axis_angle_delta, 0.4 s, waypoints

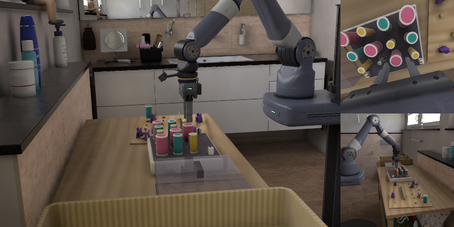R 512 185 921, 0 0 -100, 0 -100 0, 46. Base. Camera 703 1532 1256, -9 -97 -23, -99 10 -3

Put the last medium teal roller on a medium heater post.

position: 1.5 -7.7 3.0; rotation: 0.54 0.68 0.50 0.3
base: 0.0 0.0 0.0
